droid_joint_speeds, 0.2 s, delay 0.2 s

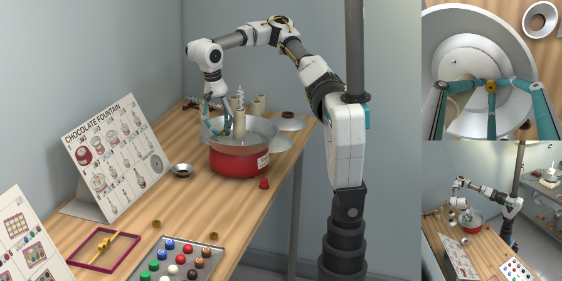R joints -34 111 45 113 -70 95 -91, 386 -324 127, -18 -3 -98, 62 -78 -9, 23, tips 0 -19 198, 15 9 199, -15 9 199. Torso joints 271. Base. Camera 480 1831 1078, -2 -91 -42, -100 2 0

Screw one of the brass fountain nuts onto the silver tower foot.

[0.23, -0.25, -0.23, -0.06, 0.14, -0.11, 1.87, 0.97, 0.000, 0.074, -0.023, -0.089, -0.050, -0.036, 0.091, -0.050, -0.035, 0.000, 0.000, 0.000, 0.00]
